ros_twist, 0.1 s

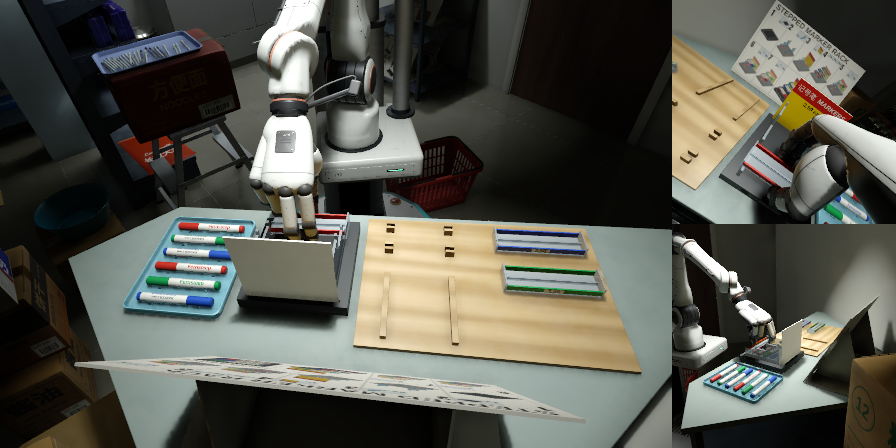R 551 -113 60, 1 3 -100, 99 -16 1, 41, tips 22 35 177, 33 98 177, 9 97 177, -14 61 80, -31 59 72. Base. Camera 1128 -48 593, -73 -2 -69, 4 100 -7

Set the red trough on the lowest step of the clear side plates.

twist: {linear: {x: -0.007, y: -0.003, z: -0.015}, angular: {x: -0.10, y: 0.01, z: 0.00}}
gripper: {position: 0.027}
thumb: {thumb_x: 0.000, thumb_y: 0.000, thumb_z: 0.000}
index: {index_x: 0.000, index_y: 0.000, index_z: 0.000}
middle: {middle_x: 0.000, middle_y: 0.000, middle_z: 0.000}
ring: {ring_x: 0.000, ring_y: 0.000, ring_z: 0.000}
little: {little_x: 0.000, little_y: 0.000, little_z: 0.000}
cmd_vel: {linear: {x: 0.000, y: 0.000}, angular: {z: 0.00}}
